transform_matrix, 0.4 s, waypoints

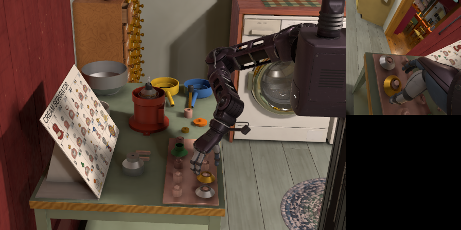R 366 40 53, 1 1 -100, 76 65 1, 68, tips 13 -1 105, 20 80 105, 5 80 106, -8 34 55, -18 33 50. Base. Camera 418 1341 892, 4 -89 -45, -100 -5 2
matrix: -0.646 0.763 0.006 0.366 0.763 0.646 0.008 0.040 0.002 0.010 -1.000 0.053; gripper: 0.068; thumb: 0.013 -0.001 0.105; index: 0.020 0.080 0.105; middle: 0.005 0.080 0.106; ring: -0.008 0.034 0.055; little: -0.018 0.033 0.050
base: 0.000 0.000 0.000

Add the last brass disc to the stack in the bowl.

matrix: -0.645 0.764 0.006 0.367 0.764 0.645 0.009 0.040 0.003 0.010 -1.000 0.020; gripper: 0.069
